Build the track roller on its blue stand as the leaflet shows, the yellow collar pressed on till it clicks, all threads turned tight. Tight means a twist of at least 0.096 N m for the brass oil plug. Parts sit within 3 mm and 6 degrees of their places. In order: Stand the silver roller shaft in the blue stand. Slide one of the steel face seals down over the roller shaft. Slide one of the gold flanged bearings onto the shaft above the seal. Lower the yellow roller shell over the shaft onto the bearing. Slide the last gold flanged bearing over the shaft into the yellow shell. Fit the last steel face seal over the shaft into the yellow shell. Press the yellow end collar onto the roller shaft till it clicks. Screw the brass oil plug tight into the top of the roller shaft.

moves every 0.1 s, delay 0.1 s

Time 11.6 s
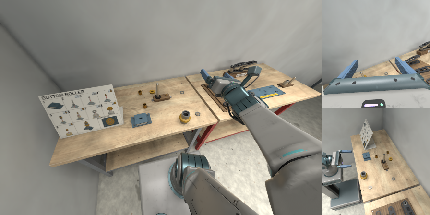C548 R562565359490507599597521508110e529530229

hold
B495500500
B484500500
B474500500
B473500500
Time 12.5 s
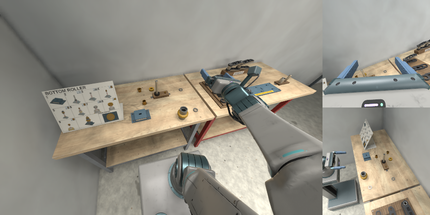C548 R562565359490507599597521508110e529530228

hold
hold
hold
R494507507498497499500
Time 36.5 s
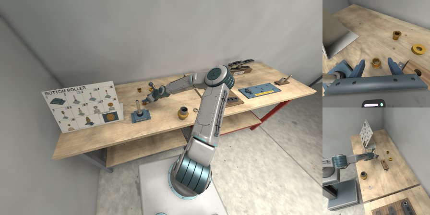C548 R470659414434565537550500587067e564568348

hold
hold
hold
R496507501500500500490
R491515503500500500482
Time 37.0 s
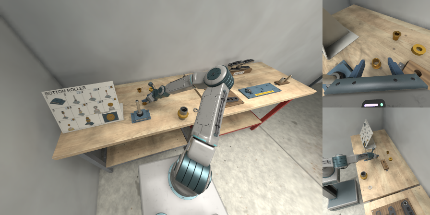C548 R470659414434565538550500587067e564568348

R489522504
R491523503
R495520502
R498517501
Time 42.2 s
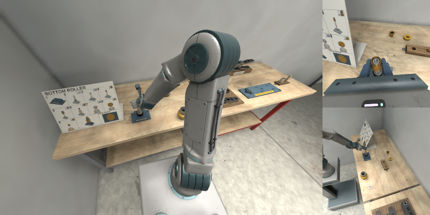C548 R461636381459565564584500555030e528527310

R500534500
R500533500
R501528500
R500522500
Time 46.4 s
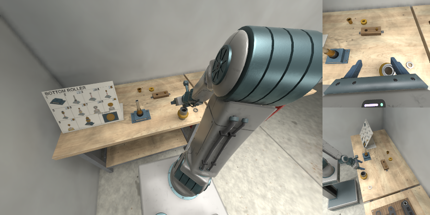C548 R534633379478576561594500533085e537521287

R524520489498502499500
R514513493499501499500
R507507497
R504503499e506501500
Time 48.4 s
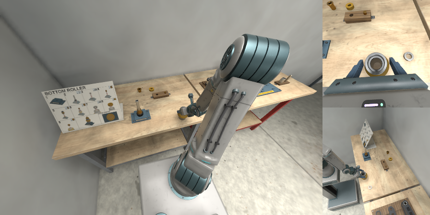C548 R544656379482577561596500529077e551529309

R500500500
hold
R500500500500500500460
R500500500500500500460
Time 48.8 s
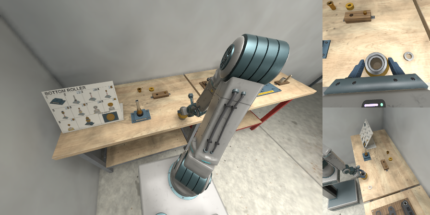C548 R544656379482577561596500529070e551529309

R500500500500500500490
R500500500500500500490
R500500500500500500490
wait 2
R495487502500499500500
R487474504
R473463511501497500500
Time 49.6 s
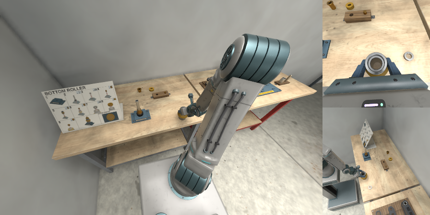C549 R542654379481579559595500530058e549527304

R462457512502496500500
R457459515502496500500
R457462515502496500500
R463469513502496501500
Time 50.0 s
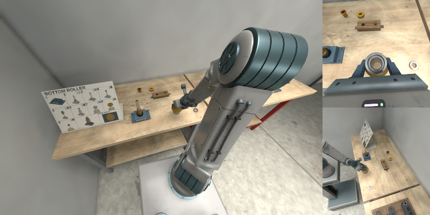C549 R529641384479579558594500534058e544524297

R471473511502497501500
R474476509502498501500
R470474510502497500500
R465472510501497500500
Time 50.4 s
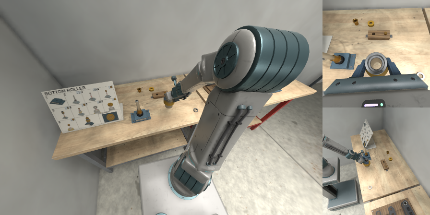C549 R515631389476578558592500538058e539523294

R461468511501497501500
R457466510502496501500
R454465508502496501500
R452466504501496501500
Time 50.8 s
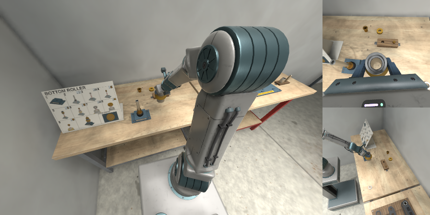C549 R499620394473578556590500544058e531522292

R451467498501495501500
R451471490501495501500
R457476485501496501500
R473485486
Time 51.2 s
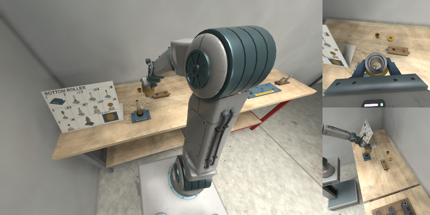C549 R478609394469578554587500549058e526522290

R487491490501499501500
R494494491501499501500
R493493491
R491493490501499500500
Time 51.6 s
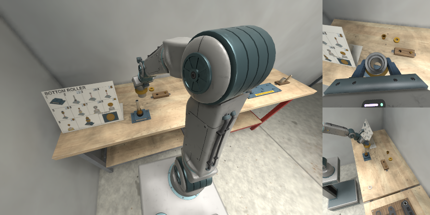C549 R470606390467578554586500552058e525521288

R492493490
R492494490501499501500e495500494
R492494490501499501500e493499493
R491496489e492500493
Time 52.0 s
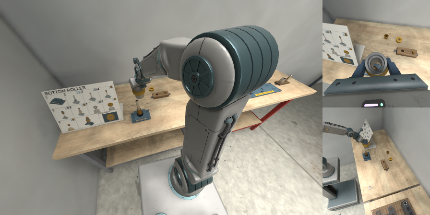C549 R466606386467578553585500552058e524521286

R490503487501499500500e491501495
R490512487e490503499
R494519491e488503504
R500523497e486505508
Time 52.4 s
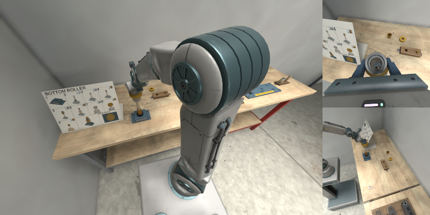C548 R461609382466578553584500554058e520521284

R503527499e486506513
R503531499e490507519
R503532499
R503530499
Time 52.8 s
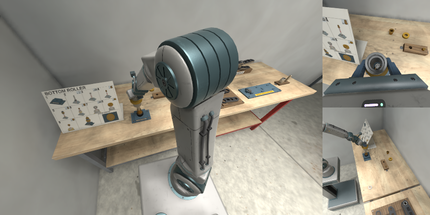C549 R460624382466577553584500554058e514524292

R504522498
R503513497
R502505497
R501500497
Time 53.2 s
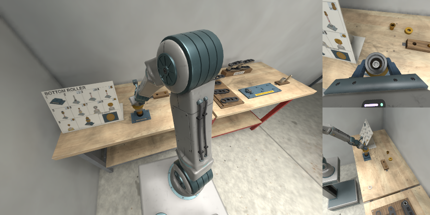C549 R461634382466577553584500554058e515525300

hold
hold
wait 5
R501494498
hold
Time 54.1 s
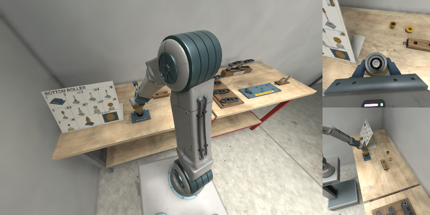C549 R461636382466578553584500554058e515526301

hold
R502495498
R502497498
R503499497
R502501498
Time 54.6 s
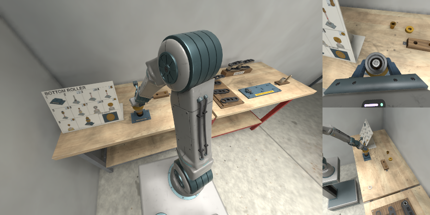C549 R461636382466578553584500554058e515526301

R502501498
R501501498
R501500498
hold
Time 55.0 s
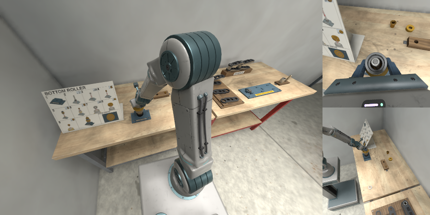C549 R461638381466578553584500554058e516526304

R501498498
hold
hold
R501502498
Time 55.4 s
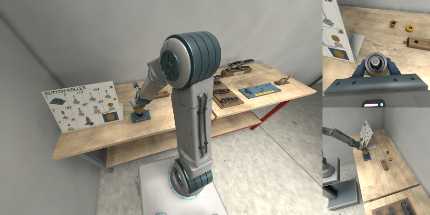C548 R461638381466577553584500554058e516526304

R501506498
R501508499
R501510499
R501511499e501507514
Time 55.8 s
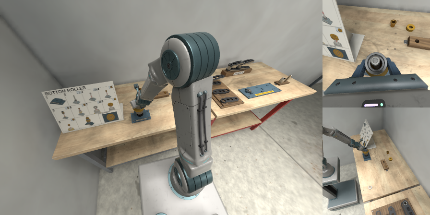C548 R461641381465577554584500554058e516527307

R501509499e501507513
R501505499e500505507
hold
hold
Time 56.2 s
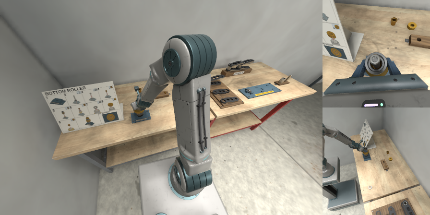C548 R461644382465577554584500554058e517529311

hold
R501498499
R501495499
hold
R501499499499500499530
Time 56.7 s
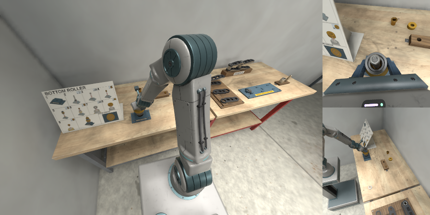C549 R461644381465577553584500554058e517529310

hold
R501499499500500500500
hold
hold
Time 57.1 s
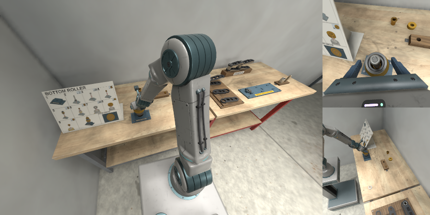C548 R461643382466577553584500554088e517529310

hold
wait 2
R500501501
hold
hold
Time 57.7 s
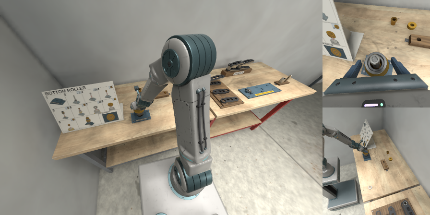C548 R461644382466577553584500554088e517529310

hold
R500487500
R500474500
R500470500
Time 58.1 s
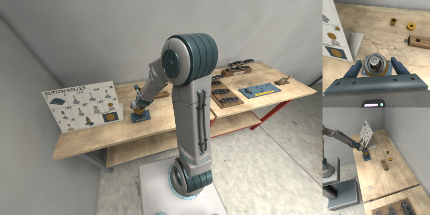C549 R461640382466577553584500554088e517528308

R500474502
R499475504
R499475505500500500497
R497480520502500501500
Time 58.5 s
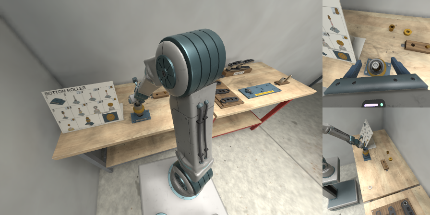C548 R461629383465577553584500554088e514524296

R496490541503499502497e494507521
R496503552503499502500
R495513550504499502497
R495518548504499502500
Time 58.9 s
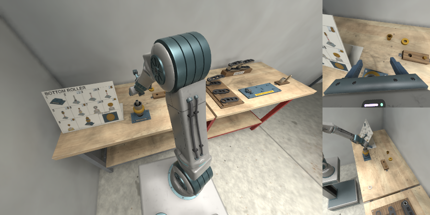C548 R459626399463574556583500556079e511527302

R495521550504499503500
R494523551504499503500
R495523551504500504495
R494525550504499504500
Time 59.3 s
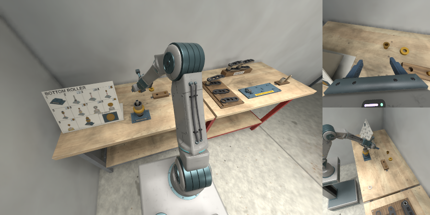C548 R456637423459569559582500557074e520542332

R494526550504499503500
R494526548504499503500
R493525546504499503497
R496521539504500502500
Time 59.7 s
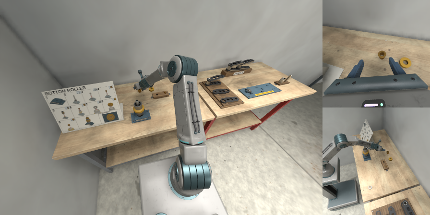C548 R454647441456565562581500558071e522555346

R497515528503500502500
R497508515
R499504508
hold
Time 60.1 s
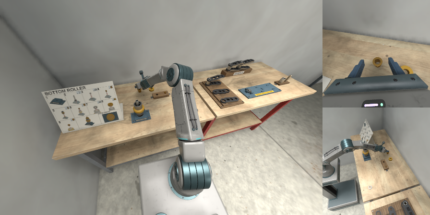C548 R453653451454562564581500558071e522567354

R500500501
hold
hold
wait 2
R497507505500500500494
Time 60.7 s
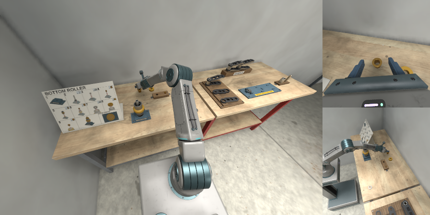C548 R453653452454562564581500558071e522568355

R493515509500500500489
R491521512
R493522511
R496520507
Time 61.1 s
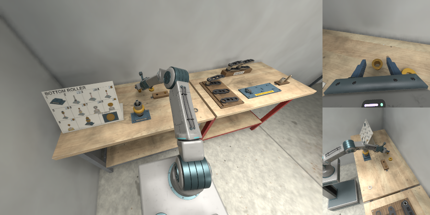C548 R451659455455562564581500558060e519574357

R498516504
R499509501
hold
R500500500
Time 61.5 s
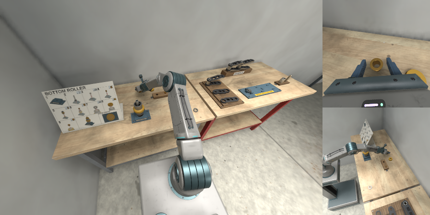C548 R449665457454562564581500558060e518580360

R500500500500500500493
R500500500
R500500500500500500460
R500499500500500500460
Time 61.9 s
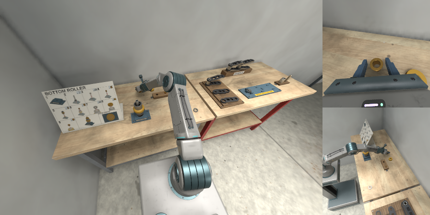C548 R449666457454562564581500558053e518580360

R500499500500500500490
R500499500500500500490
R501499500500500500490
hold
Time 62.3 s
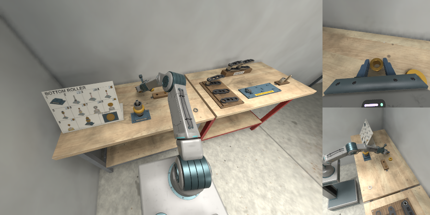C548 R449665457454562564581500558040e518580360

hold
R500500500
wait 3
R501486494
R502473487
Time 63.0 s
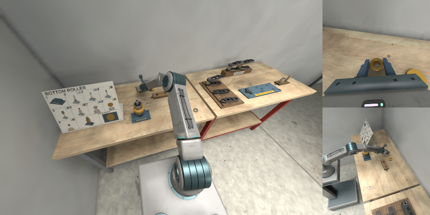C548 R450665457454562564581500558040e518580360

R504465475
R506467463
R507467457500501500500
R507467455
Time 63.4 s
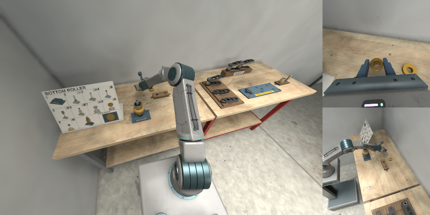C548 R451651445455562564582500558040e524567354

R506467455
R507468456e512462468
R507468455500501500500
R506468455
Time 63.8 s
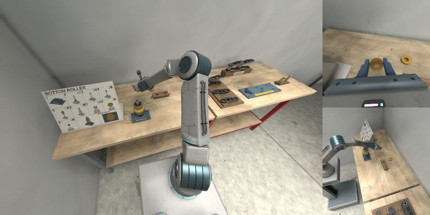C548 R454637426455562565582500557040e532551343

R506469455
R507470455500501500500
R507471453
R507472452
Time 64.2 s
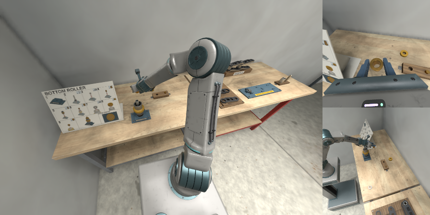C548 R457624407456562566583500556040e535536326

R508477451499501500500
R508483452
R506494462500501500500
R504504475
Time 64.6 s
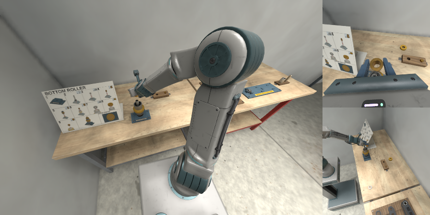C548 R460615387457562566584500555040e534525303

R502506487
R501503494
R500500497
hold
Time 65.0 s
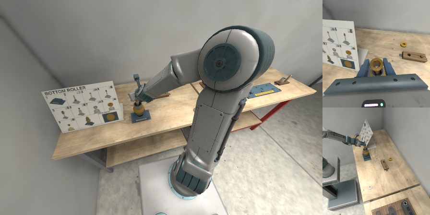C548 R461617382457562566584500554040e535523298

hold
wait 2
R500504500
R500509500
R500513500
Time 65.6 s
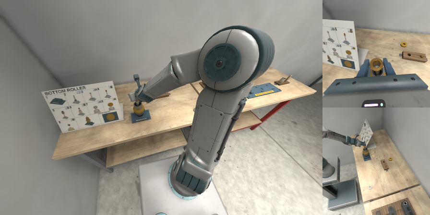C548 R461619381457562566584500554040e536524301

R500514500
R500519500
R500524500
R500524500
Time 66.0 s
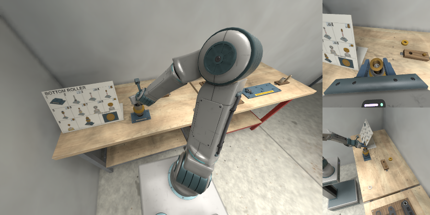C548 R461625382457562566584500554040e538527308

R500520500
R500515500
R500512500
R500506499
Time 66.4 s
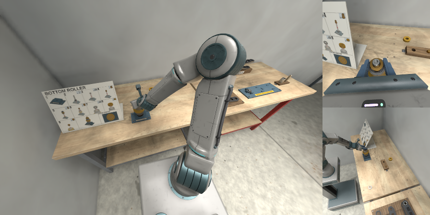C548 R460634382457562566584500554040e540533320

hold
hold
R501500500
R500500500500500500531
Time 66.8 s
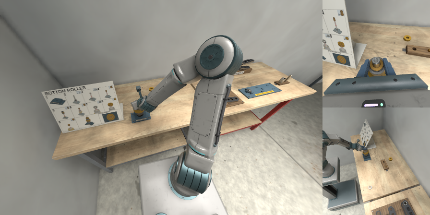C548 R460635381457562566584500554040e540534322

hold
hold
R501500500
hold
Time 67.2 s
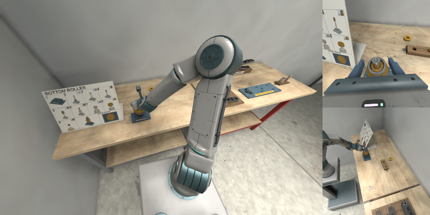C548 R460635381457562566584500554071e540534322

hold
hold
R500487500
R501472501
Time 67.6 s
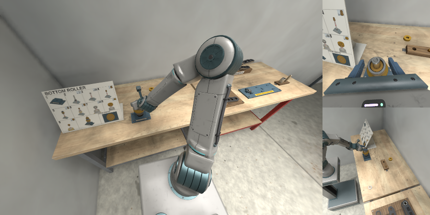C548 R461635381457562566584500554071e541534321

R506460505
R513456511500501500500
R520456517499502500500
R524457521499502500500
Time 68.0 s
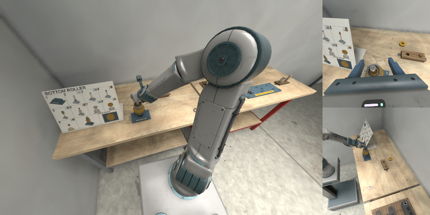C548 R464618385458562566584500554071e538525303

R527458523500502500500
R529460523500502500500
R533465522500503500500
R538471521500503500500
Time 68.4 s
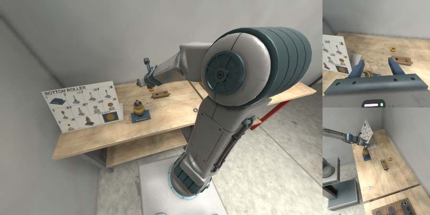C548 R477600394460563567586500551071e533521286

R546484518500503499500
R551497513499504499500
R551510507499504500500
R550520502499504500500
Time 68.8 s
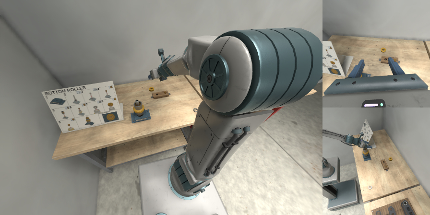C548 R496595400464564568589500546071e530520282

R548528499500503500500e525501508
R545532497500503499500e534503510
R542535495499503499500e548507511
R541534494499503499500e565514511
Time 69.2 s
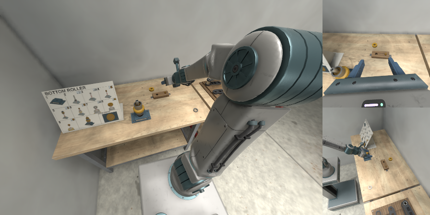C548 R518609399468564570591500542071e547522287

R534529494499502499500e570520508
R526523495499502499500e575529505
R520519496
R523520496500501500500
